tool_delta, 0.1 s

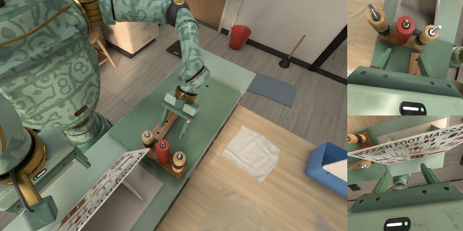R -190 361 80, 0 100 0, -58 0 -82, 80. L 16 548 301, -29 85 -43, -83 0 56, 70. Base. Camera 1552, 4 84 55, 100 -4 0

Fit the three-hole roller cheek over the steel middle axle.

R500500500500500500500 L452530494501492497500 B500500500
